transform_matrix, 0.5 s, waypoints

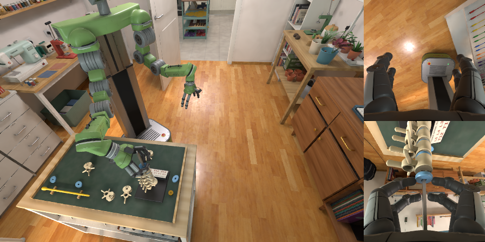R 686 -394 241, 50 45 -74, -66 75 1, 27, tips 19 -22 132, 18 21 131, -18 14 130, -18 -14 130. L 469 195 94, 0 0 -100, 0 -100 0, 126, tips 18 74 147, 18 -74 147, -18 -74 147, -18 74 147. Base. Camera 1051 -551 877, -47 51 -72, 77 63 -6
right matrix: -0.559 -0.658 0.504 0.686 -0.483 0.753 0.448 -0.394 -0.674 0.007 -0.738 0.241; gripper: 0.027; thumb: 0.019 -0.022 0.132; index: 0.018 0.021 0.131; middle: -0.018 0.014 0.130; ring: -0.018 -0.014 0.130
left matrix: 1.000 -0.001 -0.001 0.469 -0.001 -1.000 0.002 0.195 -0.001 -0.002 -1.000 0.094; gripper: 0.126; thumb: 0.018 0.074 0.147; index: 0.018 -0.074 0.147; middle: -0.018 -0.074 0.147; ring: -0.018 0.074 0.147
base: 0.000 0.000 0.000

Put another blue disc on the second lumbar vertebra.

right matrix: -0.560 -0.657 0.505 0.685 -0.482 0.753 0.447 -0.393 -0.674 0.006 -0.739 0.233; gripper: 0.012; thumb: 0.019 -0.019 0.129; index: 0.019 0.016 0.129; middle: -0.018 0.013 0.129; ring: -0.018 -0.015 0.129
left matrix: 1.000 -0.001 -0.001 0.469 -0.001 -1.000 0.000 0.195 -0.001 0.000 -1.000 0.094
